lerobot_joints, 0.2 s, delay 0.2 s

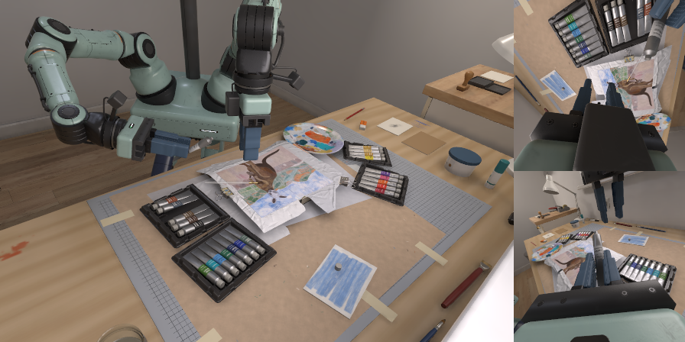R joints 11 54 42 72 32 54 -107, 445 121 177, -9 98 -16, 100 9 0, 18. L joints -7 33 -5 48 -20 88 -73, 476 260 212, 4 3 -100, -95 -29 -5, 30. Torso joints 230. Camera 1028 285 561, -81 -1 -59, -8 99 10
{"right_j1.pos": 11.2, "right_j2.pos": 54.3, "right_j3.pos": 42.5, "right_j4.pos": 72.0, "right_j5.pos": 32.3, "right_j6.pos": 54.3, "right_j7.pos": -106.7, "right_grip.pos": 19, "left_j1.pos": -6.7, "left_j2.pos": 32.8, "left_j3.pos": -4.7, "left_j4.pos": 47.9, "left_j5.pos": -19.7, "left_j6.pos": 87.5, "left_j7.pos": -73.1, "left_grip.pos": 32, "t1.pos": 230.0}

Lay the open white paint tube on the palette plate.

{"right_j1.pos": 11.2, "right_j2.pos": 54.4, "right_j3.pos": 42.5, "right_j4.pos": 72.0, "right_j5.pos": 32.3, "right_j6.pos": 54.3, "right_j7.pos": -106.7, "right_grip.pos": 16, "left_j1.pos": -15.8, "left_j2.pos": 29.1, "left_j3.pos": -1.7, "left_j4.pos": 58.8, "left_j5.pos": -21.9, "left_j6.pos": 87.5, "left_j7.pos": -71.9, "left_grip.pos": 32, "t1.pos": 230.0}
